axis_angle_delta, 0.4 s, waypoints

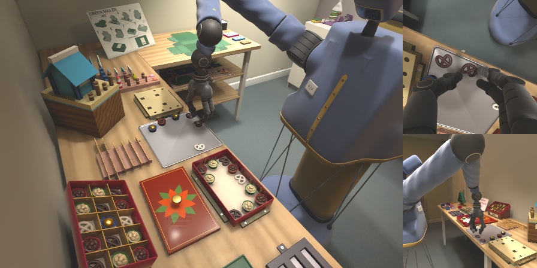R 575 -204 56, 0 0 -100, -54 84 0, 30, tips 0 -27 177, 15 26 178, -15 26 178. Base. Camera 855 598 674, -26 -71 -65, -95 31 5

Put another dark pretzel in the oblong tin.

position: 0.0 0.1 -2.4; rotation: 0.62 -0.75 0.22 0.1; gripper: 3.0; thumb: 0.0 -0.1 0.0; index: 0.0 0.0 0.0; middle: 0.0 0.1 0.0
base: 0.0 0.0 0.0
